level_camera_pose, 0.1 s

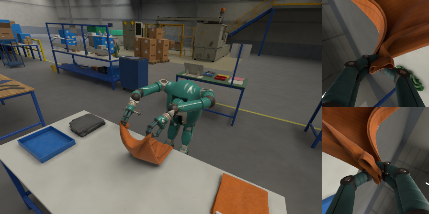R -222 571 860, -23 46 -85, 25 -82 -51, 0, tips 0 -3 141, 12 6 145, -12 5 145. L -44 572 750, -64 46 -62, 56 83 3, 0, tips 0 8 145, 12 -2 145, -12 -3 148. Base. Camera 909, 2 45 89, 100 -5 0
R444643465477546415525418449000t500500500i500500500m500500500 L489643437436546438556583503000t500500500i500500500m500500500 B500500500

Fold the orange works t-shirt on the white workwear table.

R444643465477546414525418449000t500520488i500481490m500482490 Lt500470481i500521488m500526485
